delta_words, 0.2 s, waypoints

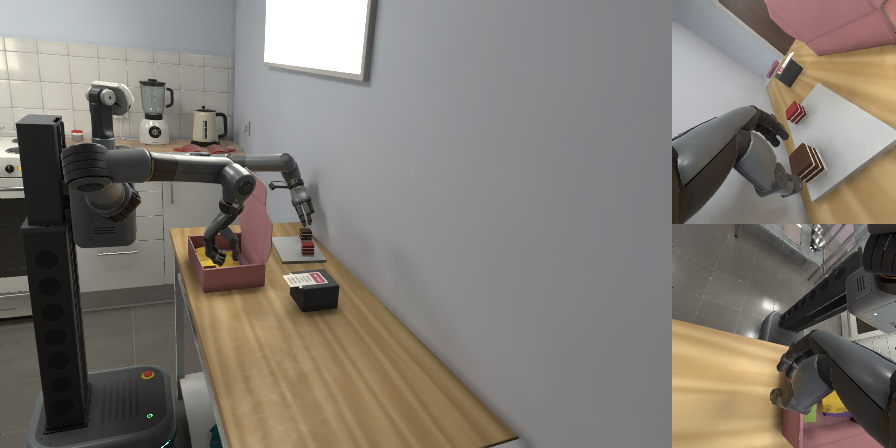R -252 532 1214, 37 93 7, -93 36 8, 26, tips 17 25 123, 25 68 124, 6 68 124, -15 69 121. L -71 590 1760, 33 94 -11, -27 21 94, 57, tips 16 -10 124, 27 -83 124, 6 -83 125, -13 -40 67. Base. Camera 1478, 3 32 95, 100 -9 0

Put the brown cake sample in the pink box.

R right 0 close 1t500500500i500500500m500499500r500500500 L right 6 down 3 near 2 tipaway 1 tipright 1 open 1t500500500i500500500m500500500r500500499
